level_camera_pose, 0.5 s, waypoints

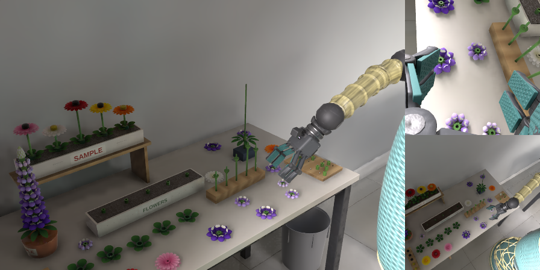R 232 742 1230, -68 71 -18, -25 0 97, 89. Camera 863, -1 45 89, 100 2 0
R558686557432571482475500597089

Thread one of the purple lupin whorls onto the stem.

R522692526431571485479500598089
